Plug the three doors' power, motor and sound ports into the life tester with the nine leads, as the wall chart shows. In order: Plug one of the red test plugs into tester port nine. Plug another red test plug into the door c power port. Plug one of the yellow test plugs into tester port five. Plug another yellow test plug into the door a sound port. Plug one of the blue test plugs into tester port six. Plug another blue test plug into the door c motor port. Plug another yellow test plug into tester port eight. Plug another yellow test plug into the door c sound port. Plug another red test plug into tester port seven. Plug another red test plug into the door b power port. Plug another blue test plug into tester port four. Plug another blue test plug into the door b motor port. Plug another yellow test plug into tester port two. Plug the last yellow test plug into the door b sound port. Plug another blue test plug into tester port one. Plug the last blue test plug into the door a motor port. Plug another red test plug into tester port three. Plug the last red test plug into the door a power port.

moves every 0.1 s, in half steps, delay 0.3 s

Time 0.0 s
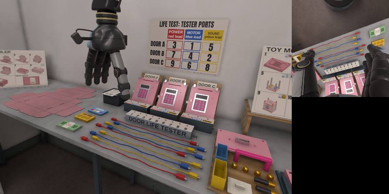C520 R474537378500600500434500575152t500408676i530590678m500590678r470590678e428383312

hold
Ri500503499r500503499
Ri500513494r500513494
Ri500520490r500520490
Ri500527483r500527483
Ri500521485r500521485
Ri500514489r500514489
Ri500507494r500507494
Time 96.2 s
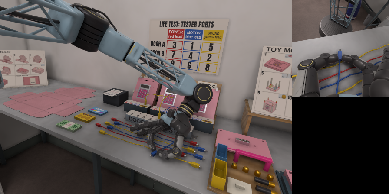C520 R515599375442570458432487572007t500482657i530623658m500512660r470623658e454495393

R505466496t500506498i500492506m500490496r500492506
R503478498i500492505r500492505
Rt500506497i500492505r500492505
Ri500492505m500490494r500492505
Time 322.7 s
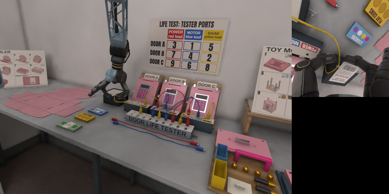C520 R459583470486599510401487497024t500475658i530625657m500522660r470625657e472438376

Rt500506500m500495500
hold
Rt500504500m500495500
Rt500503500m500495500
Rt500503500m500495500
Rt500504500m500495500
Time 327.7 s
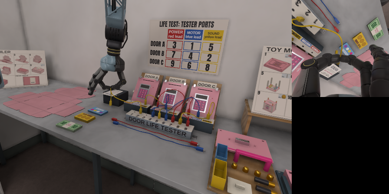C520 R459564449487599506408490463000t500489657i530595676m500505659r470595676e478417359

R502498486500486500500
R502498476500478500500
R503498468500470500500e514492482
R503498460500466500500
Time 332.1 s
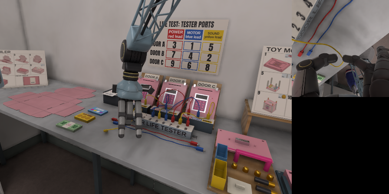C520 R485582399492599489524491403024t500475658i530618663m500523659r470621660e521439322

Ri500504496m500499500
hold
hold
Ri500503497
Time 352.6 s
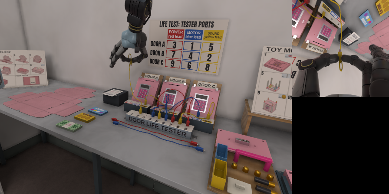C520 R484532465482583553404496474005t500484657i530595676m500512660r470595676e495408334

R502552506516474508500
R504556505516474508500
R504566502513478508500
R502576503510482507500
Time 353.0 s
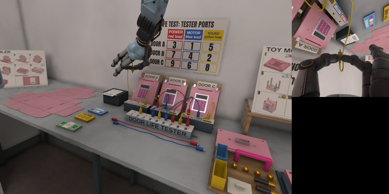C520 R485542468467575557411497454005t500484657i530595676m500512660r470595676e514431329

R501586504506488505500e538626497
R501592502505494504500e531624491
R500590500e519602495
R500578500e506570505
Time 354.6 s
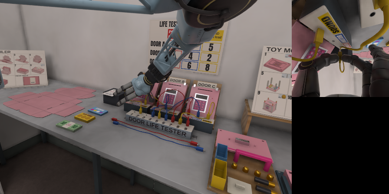C520 R486579469453567557421497439005t500484657i530594677m500513660r470593677e527476327

R498510507
R498506504
R498506501
hold
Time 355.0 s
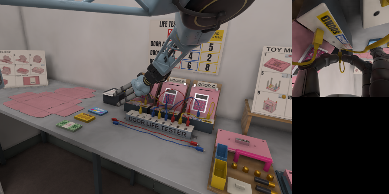C520 R485581470454568557421497439005t500484657i530594677m500513660r470593677e526477329

R496500498
R489500496
R485500494
R493500490
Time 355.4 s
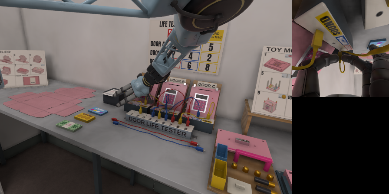C520 R485581470454568557421497439005t500484657i530594677m500513660r470593677e526478329

R503498488
R507496492
R504496502
R503496508
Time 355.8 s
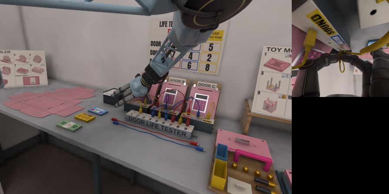C520 R483581469454568557421497439005t500484657i530594677m500513660r470593677e526477329

R503496508
R502496506
hold
hold
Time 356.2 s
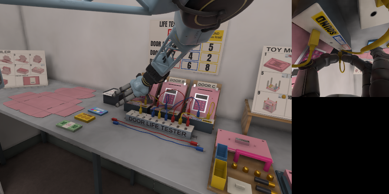C520 R484581470454568557421497439005t500484657i530594677m500513660r470593677e527477329

hold
R502504499
R502510499
R502514499
R500512500
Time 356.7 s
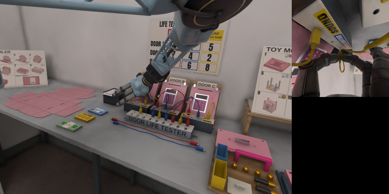C520 R484581470454568557421497439005t500484657i530594677m500513660r470593677e526477329

hold
R499504498t500509495i500501499m500486493r500501499
R499504498t500511494m500484492
Rt500512493m500482490
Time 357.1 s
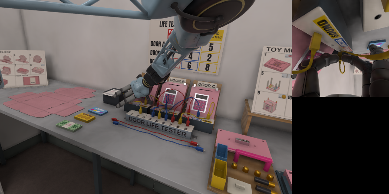C520 R484583470454568557421497439005t500484657i530594677m500513660r470593677e526479329

Rt500514491m500478487
R497510500498510501500t500515490m500476485
R497514500500516500500
R497516500500504500500
R498514501500490500500
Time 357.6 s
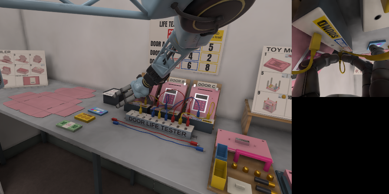C520 R484583470454568558420497440005t500485657i530594676m500513660r470594676e526478329

R500516500498496501500
R497516500498510501500
R497514500500502500500t500515492m500474483
R500510500500488500500
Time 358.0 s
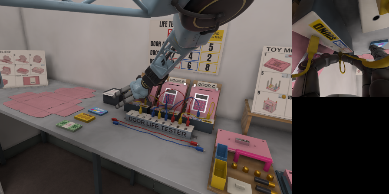C520 R484584470455567558419497441005t500485657i530594676m500513660r470594676e527479329

R500510500500488500500
hold
R497508500
R497504500
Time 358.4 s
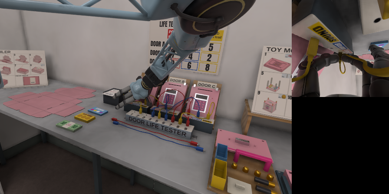C520 R484585470454567558420497440005t500485657i530594676m500513660r470594676e527481329

hold
hold
R499500498t500513493i500503499m500477485r500503499
R500498500t500505496i500513493m500489492r500514493
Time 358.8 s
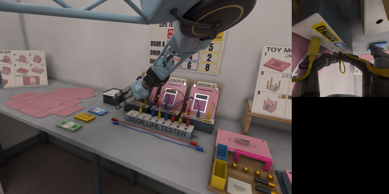C520 R484584470454567558421497439005t500485657i530594676m500513661r470594676e527481329

R500498500t500496500i500524486m500503498r500521488
Rt500492501i500521487m500508499
R500498500499500498500t500492501i500515489m500509500r500516489
R497496502494500495500i500509492m500507501r500512490
R491494504485500486500t500498500i500506495m500502501r500508493e473436543
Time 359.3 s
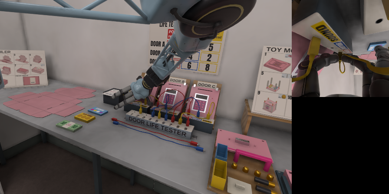C520 R484584470454568557421497439010t500482657i530616664m500515659r470613666e527481329

R488494507479500479500e459418559
R492494506484500482500e467440545
R497496502e485474519
Re495492506
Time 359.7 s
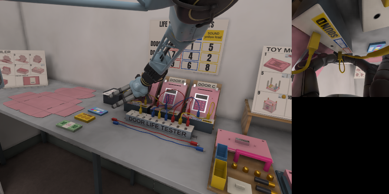C520 R483584471460576551421499439021t500477658i530625657m500521660r470624657e522470337

hold
hold
Rt500503500m500498500
R502502499t500506500m500495500
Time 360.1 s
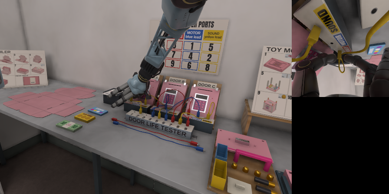C520 R483583471462579548421499439020t500477658i530625657m500521660r470624657e520467339

Rm500495500
Rt500499500m500495500
Rt500498500m500495500
Rm500495500
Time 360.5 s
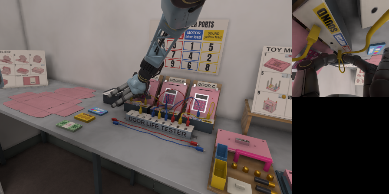C520 R483584471463579548421499439013t500481658i530625657m500517660r470624657e520467339

Rm500495500
Rt500503498i500499501m500496497r500499501
Rt500509496i500495504m500488492r500495504
Rt500515492i500493506m500480486r500493506
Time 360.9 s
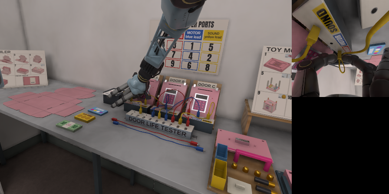C520 R483584471462579548421499439010t500479658i530625657m500512661r470624657e520467339

Rt500515491i500493506m500479485r500492506
Rt500515492i500492506m500477485r500492506
Ri500492506r500492506
Ri500492506r500492505
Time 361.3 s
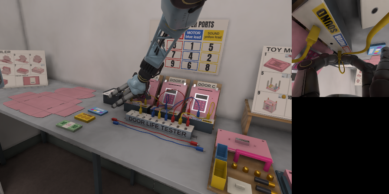C520 R483584471462579548421499439006t500482657i530619662m500511659r470618662e520467339

R502496499i500492505r500492505
Ri500492505r500492505
Rr500492505
Ri500494503r500492504
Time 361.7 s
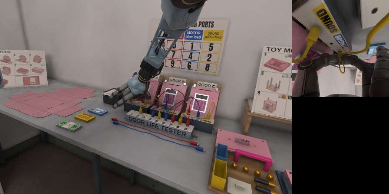C520 R483584471462579548421499439005t500482657i530609669m500511659r470608669e520467339

Rr500491504
hold
R500496500i500496502
hold
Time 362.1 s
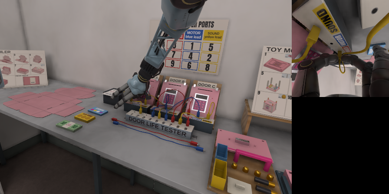C520 R483584471462579548421499439005t500483657i530601674m500511659r470598674e520467339

Ri500496502
hold
R500494500
R500490500
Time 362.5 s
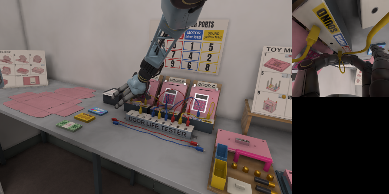C520 R483584471462579548421499439005t500483657i530597676m500511659r470595676e520467339

R502488499
R502484499
R502478499
R502470499
R500472497
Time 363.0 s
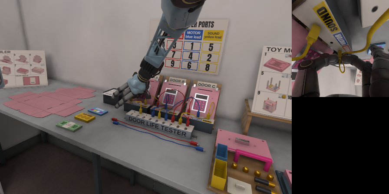C520 R483583471462579548421499439005t500483657i530596676m500511660r470595676e520466339

R499474498
R499478498
R500486500
R500496500
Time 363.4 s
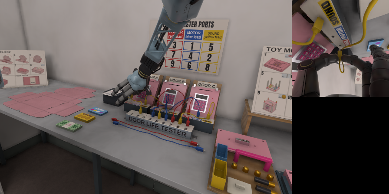C520 R483577471463579548421500439005t500483657i530596676m500511660r470595676e520462338

hold
hold
hold
hold
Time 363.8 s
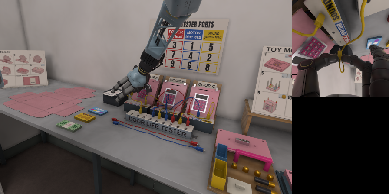C520 R483575471463579548421499439005t500483657i530596676m500511660r470595676e520461338

hold
hold
R500502500
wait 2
R499498498
Ri500509495m500476484r500507497
Ri500515492r500515492
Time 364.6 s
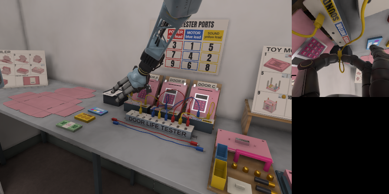C520 R483575471462579548421499439005t500483657i530596676m500511660r470595676e520461338

R500500500i500515491r500515492
Ri500514490r500514491
Ri500513490r500514490
Ri500513489r500513491
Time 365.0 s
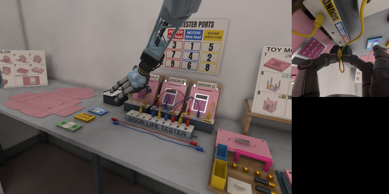C520 R483575471463579548421499439005t500483657i530609669m500511660r470607670e520461338

Rr500509493
Ri500506495r500506495
hold
hold
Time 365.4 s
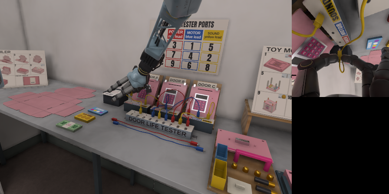C520 R483575471462579548421499439005t500483657i530623657m500511660r470623659e520461338

R500488497
R504476495
R506456491
R509442486
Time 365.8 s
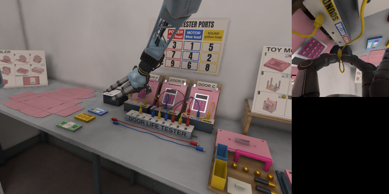C520 R483574471462579548421499439005t500483657i530627655m500511660r470626656e520460337

R519432478
R529430468501502502500
R544430462
R556432455501504502500
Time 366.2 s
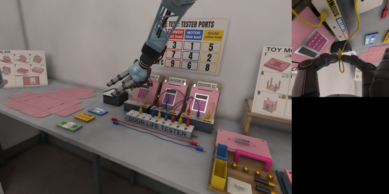C520 R485563468463579548420500439005t500483657i530627655m500511660r470626656e521452332

R565440453501504502500
R572452453501504502500
R582472453500504503500
R588484454501506504500
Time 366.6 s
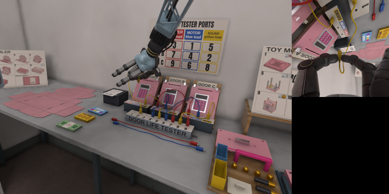C520 R496548459464578551419500442005t500483657i530627655m500511660r470626656e524444319

R591498454502506503500
R590508457501506502500
R589522465501506502500
R587538472501504502500
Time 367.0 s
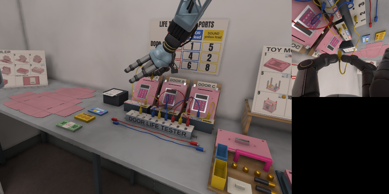C520 R512544450464577553416499445005t500483657i530627655m500511660r470626656e528444308

R583550477501504502500
R574558482501504502500
R554564489500504500500
R534568495500504500500
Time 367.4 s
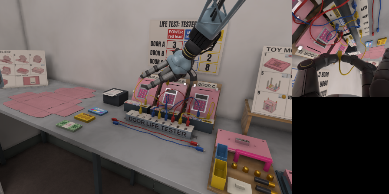C520 R533552442465576555415498448005t500483657i530627655m500511660r470626656e534456298

R516568501
R504566502
R500560503
R498552501
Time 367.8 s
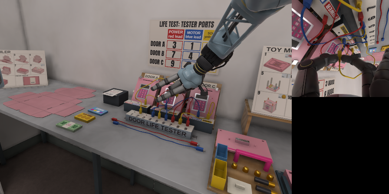C520 R542566440466576556414498450005t500483657i530627655m500511660r470626656e536468299

R500536500
R500522500
R500510500
hold
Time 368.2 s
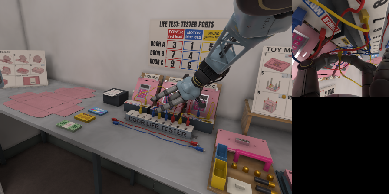C520 R541577441466576556414498450005t500483657i530627655m500511660r470626656e536475301

hold
hold
hold
hold
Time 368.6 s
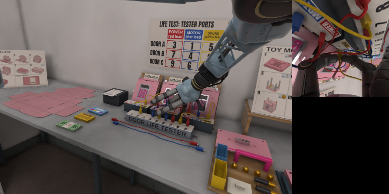C520 R541579441466576556413498450005t500483657i530627655m500511660r470626656e536476301

R498504507496500498500
R496510511493500498500
R494516512493502498500
R498518507494502499500
R501514502
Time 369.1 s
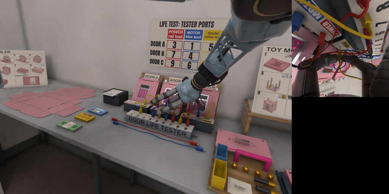C520 R541579442467578554413498450005t500483657i530627655m500511660r470626656e535475304

R500510500499500498500
R500508500
hold
hold
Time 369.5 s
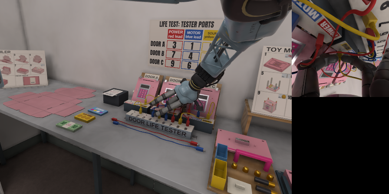C520 R541582443468579552413497451005t500483657i530627655m500511660r470626656e535475306

R500510500500510500500
R498516501500520500500
R498516501500526500500
R500516500500522500500
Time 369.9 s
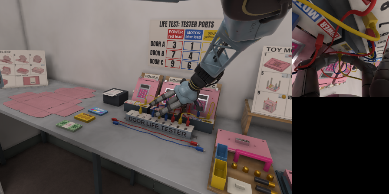C520 R541582443469579553412497453005t500483657i530627655m500511659r470626656e535474306

R500516500500504500500
R501516502500486500500
R503512500500476500500
R503512500500476500500
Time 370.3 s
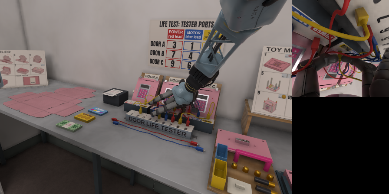C520 R541584443476579556407498464005t500483656i530627655m500511659r470626656e534470306

R501512502500484500500
hold
R500508500
R502506499
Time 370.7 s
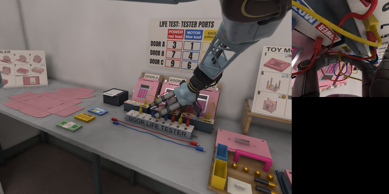C520 R541584443468579552413497451005t500483656i530627655m500511659r470626656e535476307

R502504499
hold
hold
R500500500
R500496500
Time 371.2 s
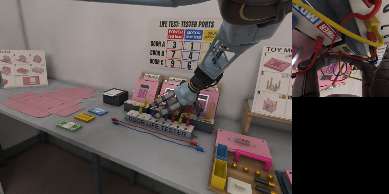C520 R541584443468579552413497451005t500483657i530627655m500511659r470626656e535476307

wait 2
R500494500
R500492500
R500488500
R500484500
R502482499
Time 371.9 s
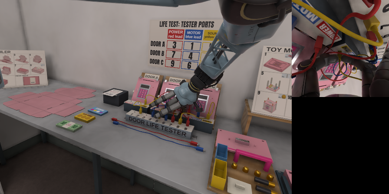C520 R541584443468579552413497450005t500483657i530627655m500511660r470626656e535476307

R502480499
R500482497
R499486498
R499490498
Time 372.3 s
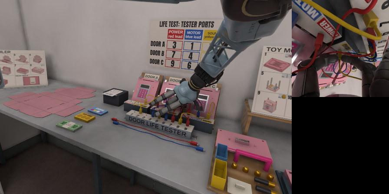C520 R541581443468579552413497451005t500483657i530627655m500511660r470626656e535474306

R500494500
hold
hold
hold
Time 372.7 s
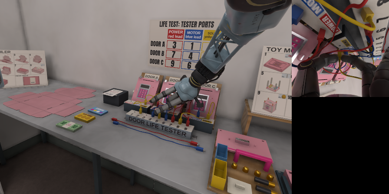C520 R541578443468579552413497451005t500483657i530627655m500511660r470626656e535472306

R502500493
R506500488
R508498484
R509500486498500501500
R506512491
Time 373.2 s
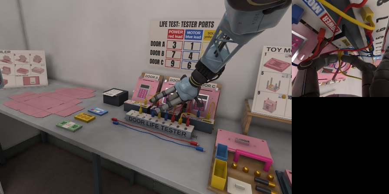C520 R541578442468579552413497450005t500483657i530627655m500511660r470626656e535472305

R503522498
R496518505
R493506510
R491500514
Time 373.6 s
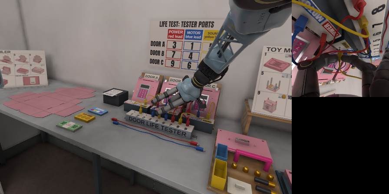C520 R542580440468580551413497450005t500483657i530627655m500511660r470626656e535474304

R492500516
hold
R497502502
R499506498
